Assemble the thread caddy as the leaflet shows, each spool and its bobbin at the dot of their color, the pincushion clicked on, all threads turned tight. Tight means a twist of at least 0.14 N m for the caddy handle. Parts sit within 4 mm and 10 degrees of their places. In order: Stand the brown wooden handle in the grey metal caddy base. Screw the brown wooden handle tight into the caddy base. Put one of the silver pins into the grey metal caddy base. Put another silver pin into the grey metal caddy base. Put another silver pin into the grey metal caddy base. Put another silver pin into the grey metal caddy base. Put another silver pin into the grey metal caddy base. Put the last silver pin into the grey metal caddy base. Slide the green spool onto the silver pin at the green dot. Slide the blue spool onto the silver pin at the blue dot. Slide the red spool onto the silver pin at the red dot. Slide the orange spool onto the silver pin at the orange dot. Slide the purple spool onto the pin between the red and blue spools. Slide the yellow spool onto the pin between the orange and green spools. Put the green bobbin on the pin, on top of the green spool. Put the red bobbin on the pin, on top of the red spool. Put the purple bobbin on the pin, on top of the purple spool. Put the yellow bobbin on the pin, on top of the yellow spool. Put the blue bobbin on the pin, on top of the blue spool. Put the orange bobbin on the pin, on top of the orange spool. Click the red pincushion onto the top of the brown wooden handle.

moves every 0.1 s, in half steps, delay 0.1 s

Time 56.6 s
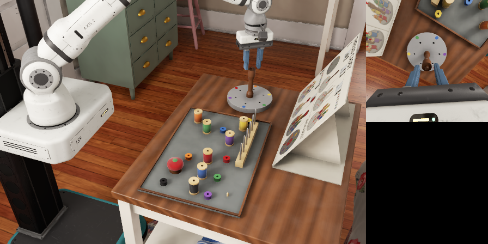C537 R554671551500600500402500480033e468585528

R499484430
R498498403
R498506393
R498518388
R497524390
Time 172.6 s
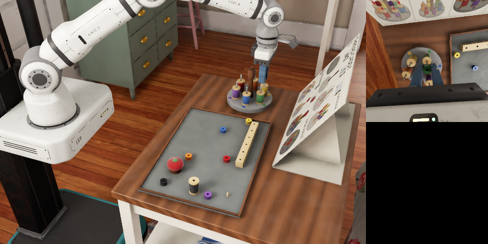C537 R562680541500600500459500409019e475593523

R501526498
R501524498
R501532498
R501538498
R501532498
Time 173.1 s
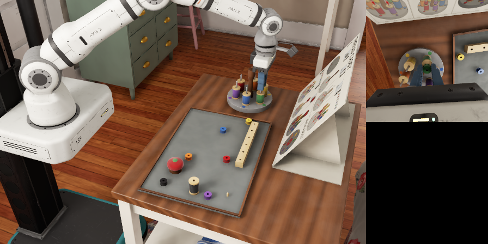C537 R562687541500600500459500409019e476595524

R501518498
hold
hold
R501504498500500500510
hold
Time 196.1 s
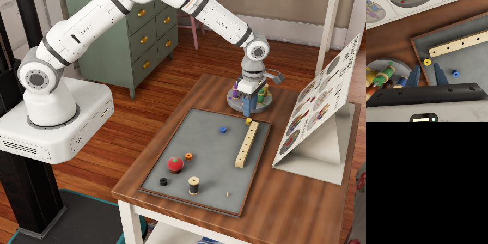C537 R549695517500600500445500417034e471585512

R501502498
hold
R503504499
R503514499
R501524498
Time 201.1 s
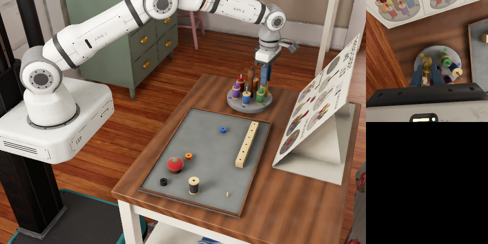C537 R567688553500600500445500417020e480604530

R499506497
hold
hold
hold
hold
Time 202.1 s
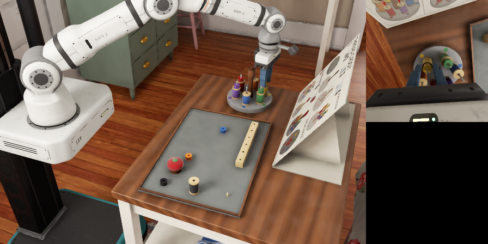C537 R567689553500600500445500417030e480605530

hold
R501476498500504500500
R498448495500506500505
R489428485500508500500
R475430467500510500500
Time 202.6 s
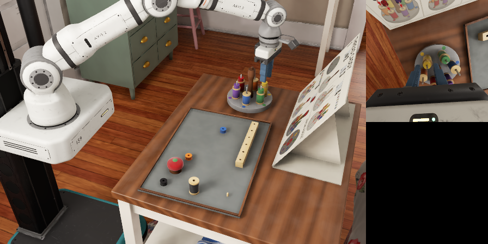C537 R566682553500600500442500418034e479602530

R457450443502512501500
R441474425502512501500
R432500414500510500500
R430518414499510502500
R430532414499510502500
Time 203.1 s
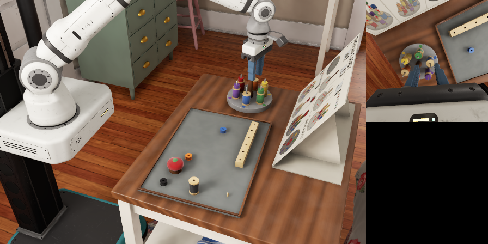C537 R555674539501600500435501424035e469583522

R432540414499512502500
R432544414500512500500
R435550418500512500500
R438554421500510500500
R443556430499510502500
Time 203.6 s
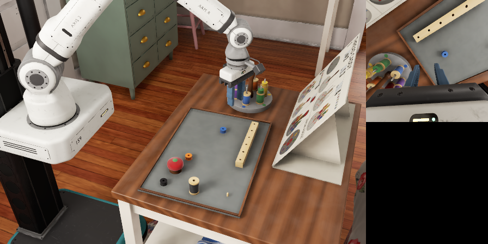C537 R535685515501600500427500431035e460573512

R457552447499508502500
R472544464499508502500
R486526481
R497510492500502500500
hold
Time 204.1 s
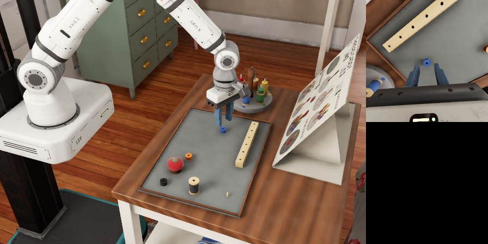C537 R527695505500600500423500436035e460573506

hold
R501514498
R501526498
R501536498
R502538496
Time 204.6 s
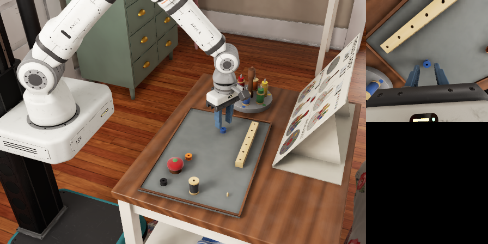C537 R527698506500600500423500436035e461574506

R501534498
R501524498
R501512498
hold
hold
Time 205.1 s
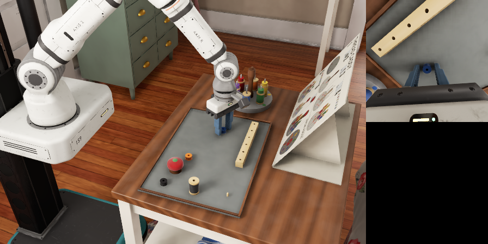C537 R527704505500600500423500436035e464577506

R501502498500500500480
hold
hold
hold
hold
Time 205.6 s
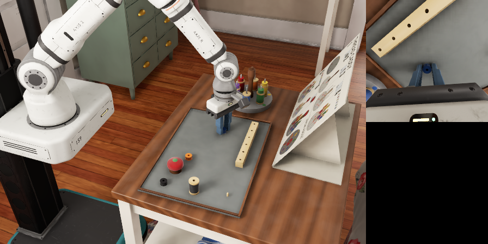C537 R527704505500600500423500436020e464577506

hold
hold
R501502498500500500494
hold
hold
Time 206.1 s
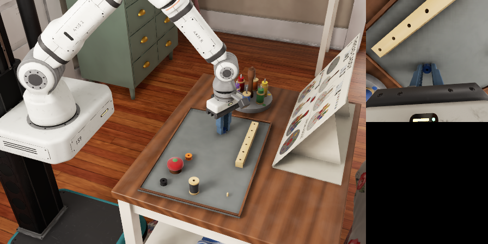C537 R527704505500600500423500436020e464577506

hold
hold
R503484499502504501500
R507464505502508501500
R517448522500510500500
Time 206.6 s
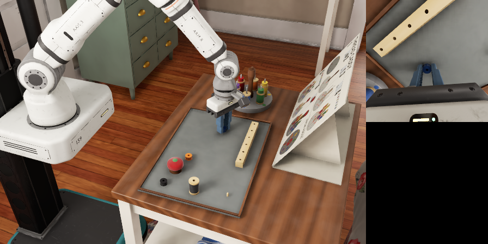C537 R527702506500600500422500437020e464577506

R530444541500512500500
R543440557500514500500
R549440569500514500500
R553440575500514500500
R554444577500514500500
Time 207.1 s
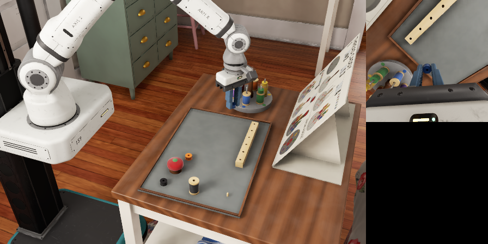C537 R536686519500600499415500447020e461574512

R555450576502514501500
R552458572502514501500
R541476557501512498500
R527496538501510498500
R514504519
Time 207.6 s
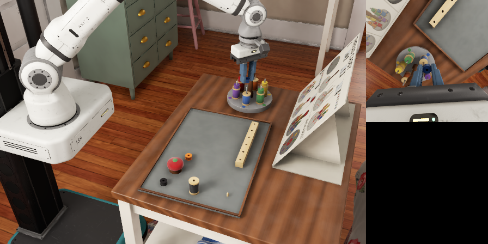C537 R548676537500600499410500457020e465579521

R508504506
hold
hold
hold
R497516501
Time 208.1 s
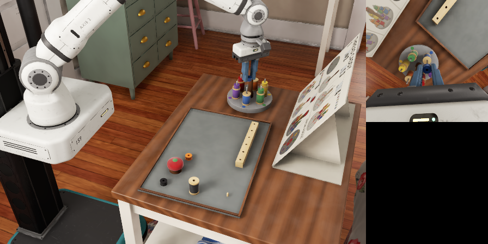C537 R550676539500600500409500458020e466581522

R496530505
R498536506
R499532502
R501526498
R501524498
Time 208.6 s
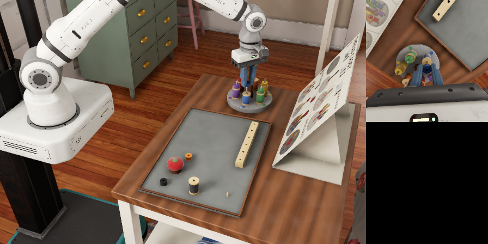C537 R549683540500600500409500458020e467582523

R501530498
R501538498
R501532498
R501518498
hold
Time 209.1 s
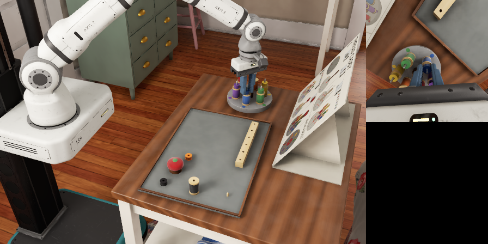C537 R549690540500600500409500458020e470585523

hold
R502504496
R502504496500500500510
hold
hold
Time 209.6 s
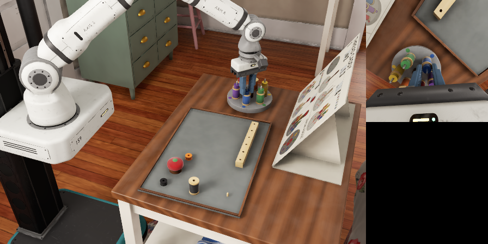C537 R549690540500600500409500458023e470586523

hold
hold
R501500498
hold
hold
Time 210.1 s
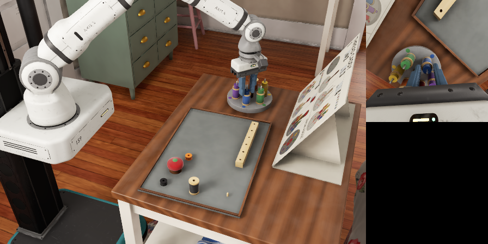C537 R549690540500600500409500458030e470586523

hold
R501476498500502500500
R500450496500506500504
R493430486500508500500
R480432470501508503500
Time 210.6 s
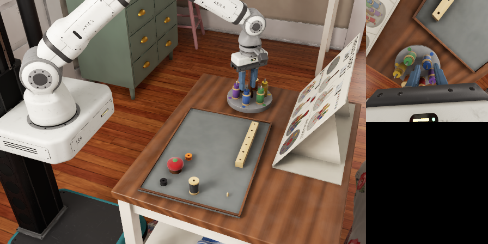C537 R549685540501600500408500460031e468583523

R462446447502508501500
R447466425500510500500
R437486412500510500500
R436500412499508502500
R434512411499508502500
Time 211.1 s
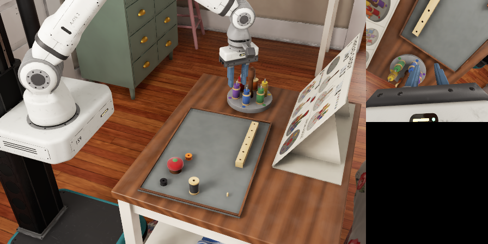C537 R537673524500600500405501468034e457571515

R434520411500510500500
R436526412500510500500
R437530412499510502500
R437532412499508502500
R437536412500508500500
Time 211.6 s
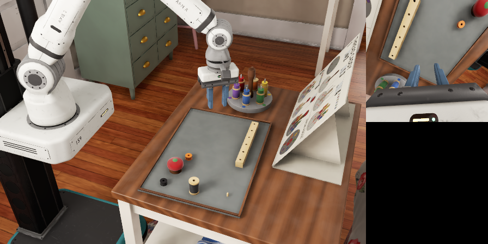C537 R520679502500600500403500476034e448563506

R437538414500508500500
R439542418499510502500
R442546421499510502500
R445548424499510502500
R458542441500508500500
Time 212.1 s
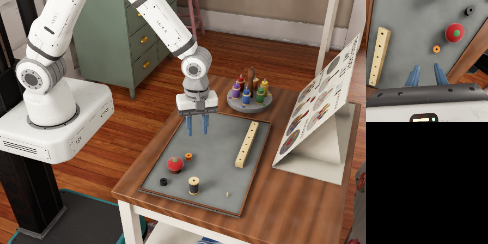C537 R504689481500600500401500484034e444562496

R473536462
R486522481500502500500
hold
hold
hold
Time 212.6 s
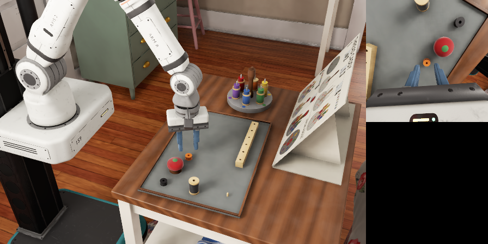C537 R499695474500600501401500487034e445563490

R503514497
R503526497
R501538498499500502500
R501540498
R501534498
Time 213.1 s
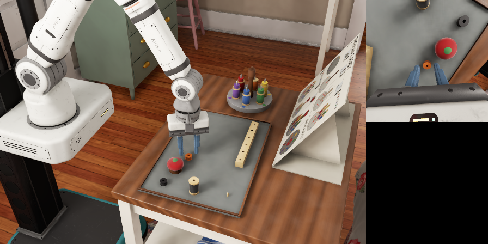C537 R499700474499600500401499487034e448565489

R501524498
hold
hold
hold
R502502496500500500481
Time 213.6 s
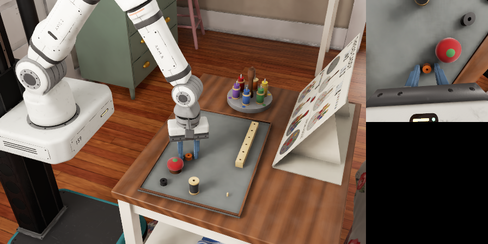C537 R499704474499600500401499487034e451568489

hold
hold
hold
hold
hold
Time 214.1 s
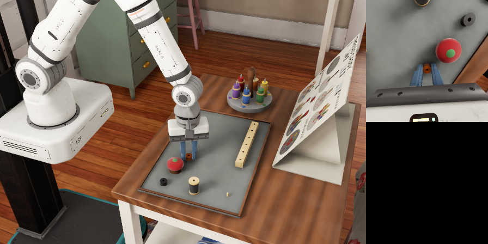C537 R499704474499600500401499487019e451568488

R501502498500500500494
hold
hold
R504484502
R508464508
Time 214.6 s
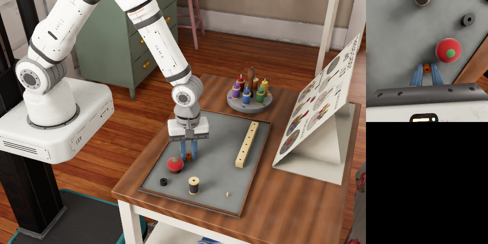C537 R499704474499600500401499487019e451568489

R521450528
R535450550
R550448567
R557446576
R559444582
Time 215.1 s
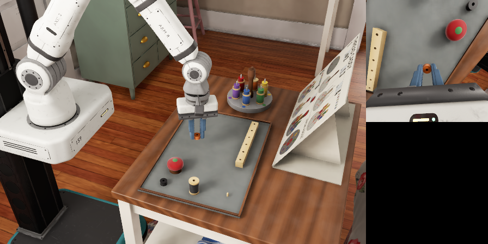C537 R507691485499600499401499487019e447564496

R559448582
R561450582
R562452585
R562454585
R562458585
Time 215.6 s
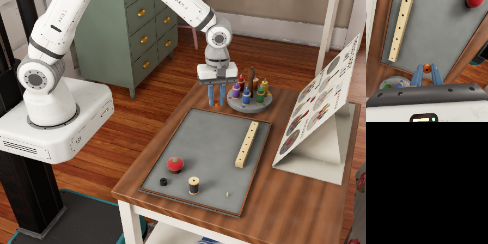C537 R522677508499600499401499487019e447563506

R562460585
R563462588
R564464590
R564468590
R566476591
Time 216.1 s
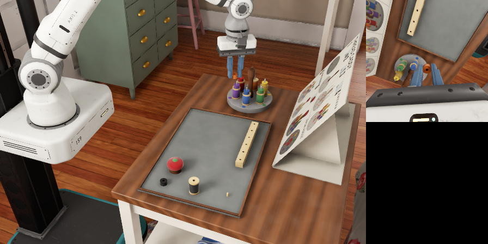C537 R536667528499600499401499487019e454568516

R566482591
R567496592
R566510589
R556536578
R544556560
